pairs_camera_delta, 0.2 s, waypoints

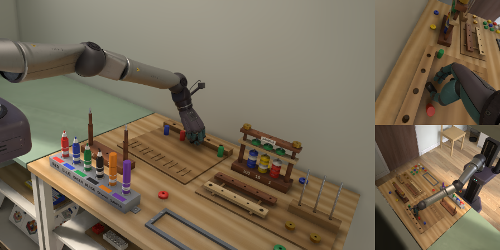R 27 48 1262, -8 67 74, 61 61 -50, 30, tips 15 25 124, 23 69 126, 6 69 125, -10 40 66, -21 39 60. Base. Camera 616, 11 -90 -42

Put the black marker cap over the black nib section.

position x=+1 y=+1 z=+11 rotation rx=+3.8 ry=+5.3 rz=+3.4 grip=+1 thumb thumb_x=+0 thumb_y=+0 thumb_z=+0 index index_x=+1 index_y=+0 index_z=+0 middle middle_x=+0 middle_y=+0 middle_z=+0 ring ring_x=+0 ring_y=+0 ring_z=+0 little little_x=+0 little_y=+0 little_z=+0 | base forward=+0 left=+0 turn_left=+0.0
